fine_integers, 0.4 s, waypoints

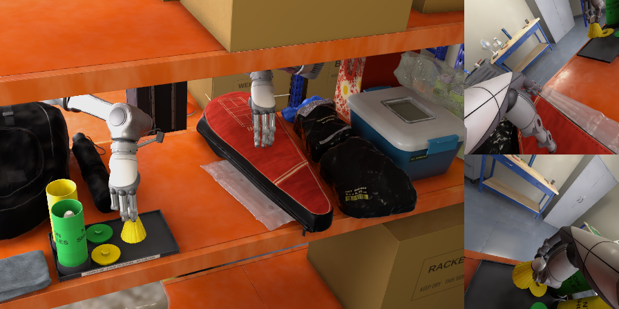R 788 -512 134, 6 -3 -100, 86 -50 7, 17, tips 15 29 134, 26 65 136, 7 60 135, -11 43 68. L 680 -64 187, 0 0 -100, -92 40 0, 104, tips 9 10 133, 25 -112 135, 6 -113 135, -11 -113 131. Base. Camera 1847 -938 1064, -69 47 -55, 53 84 5
78781,-51176,13426,26715,15313,602,1705,1508,2947,13422,2611,6502,13557,665,6043,13497,-1067,4338,6755,67957,-6359,18653,17178,-26268,-21,10370,876,997,13307,2489,-11241,13486,647,-11264,13530,-1137,-11322,13130,0,0,0

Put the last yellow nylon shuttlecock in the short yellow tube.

76691,-53622,21535,26729,15314,571,186,1569,3994,13197,2488,5729,13291,646,5656,13302,-1066,4441,6249,67965,-6343,18648,17179,-26266,-19,10370,877,991,13309,2492,-11246,13485,647,-11256,13531,-1140,-11329,13127,-21,0,0
